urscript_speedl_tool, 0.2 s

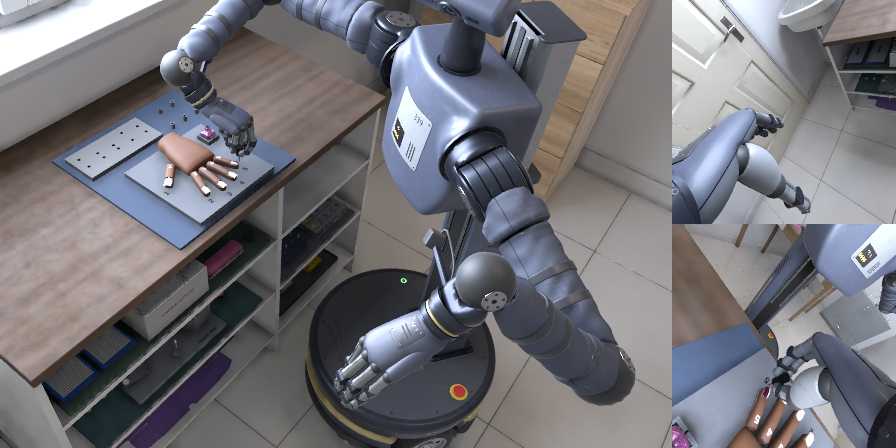R -138 955 1118, 7 99 -7, 97 -9 -21, 6, tips 14 36 125, 24 57 125, 7 57 126, -10 43 56, -22 42 51. L 131 800 472, 0 100 0, 95 0 31, 96, tips 15 12 123, 21 -106 124, 4 -106 125, -13 -107 122, -28 -104 102. Base. Camera 1032, 6 73 69, 100 -8 0

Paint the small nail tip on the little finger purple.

speedl(in_tool([-0.012, -0.041, -0.040, 0.00, 0.00, 0.00]), a=5) # right
rq_move(255) # right
set_thumb([0.000, 0.000, 0.000]) # right
set_index([0.000, 0.000, 0.000]) # right
set_middle([0.000, 0.000, 0.000]) # right
set_ring([0.000, 0.000, 0.000]) # right
set_little([0.000, 0.000, 0.000]) # right
speedl(in_tool([0.000, 0.000, 0.000, 0.00, 0.00, 0.00]), a=5) # left
rq_move(0) # left
set_thumb([0.000, 0.000, 0.000]) # left
set_index([0.000, 0.000, 0.000]) # left
set_middle([0.000, 0.000, 0.000]) # left
set_ring([0.000, 0.000, 0.000]) # left
set_little([0.000, 0.000, 0.000]) # left
set_base([0.000, 0.000, 0.00])
